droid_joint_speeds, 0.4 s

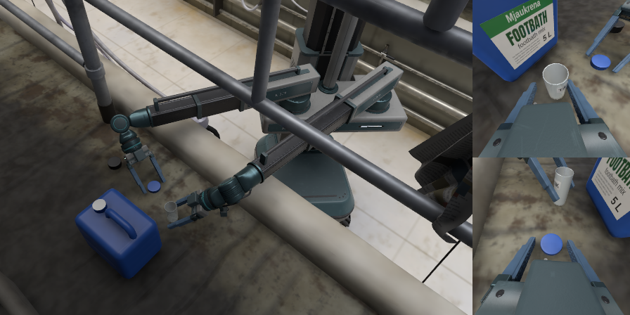R joints 72 143 143 46 -102 -102, 407 -722 15, 61 42 -67, 58 -82 1, 66. L joints -52 200 200 39 -51 -53, 543 -651 30, 0 -79 -61, -100 1 -1, 62. Torso joints 388. Camera 1135 -541 1102, -61 9 -79, 7 100 6

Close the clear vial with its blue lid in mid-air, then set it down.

[0.00, 0.000, 0.000, 0.00, 0.00, 0.00, 0.55, 0.00, 0.000, 0.000, 0.00, 0.00, 0.00, 0.65, 0.000]
